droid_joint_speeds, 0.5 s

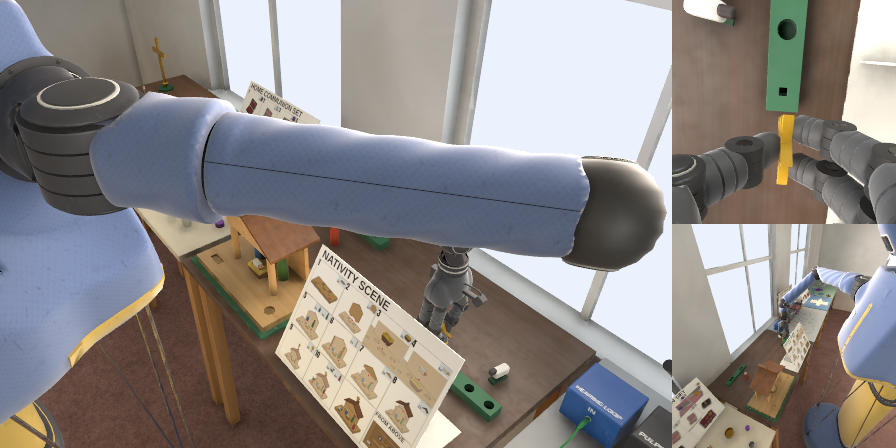R joints 89 66 -121 110 -59 -11 -35, 599 -481 138, 1 0 -100, -97 24 -1, 3, tips 0 -12 176, 15 13 178, -15 12 178. Torso joints 918. Base. Camera -199 -813 1048, 63 49 -60, 61 -79 -1

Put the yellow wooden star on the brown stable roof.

[0.13, -0.25, 0.09, 0.17, -0.20, 0.06, 0.43, 1.00, 0.000, 0.000, 0.000, 0.000, 0.000, 0.000, 0.000, 0.000, 0.000, 0.001, 0.000, 0.000, 0.000]
